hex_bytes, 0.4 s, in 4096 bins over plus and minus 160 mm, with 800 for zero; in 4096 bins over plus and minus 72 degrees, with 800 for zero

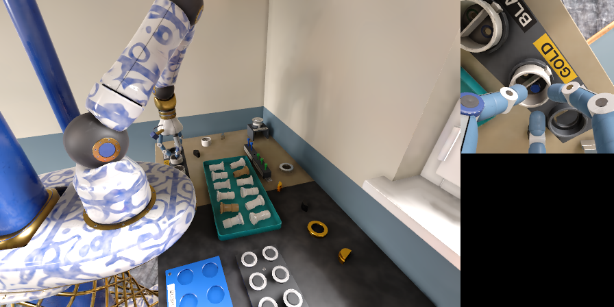R -232 468 775, 0 100 -1, -61 1 79, 26, tips 0 -20 146, 18 10 147, -19 11 146. Base. Camera 1354, -1 53 85, 100 3 0

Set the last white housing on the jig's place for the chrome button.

5AC7E163B7FF7FE8408A480071A8018CC87B80073386E800800800800
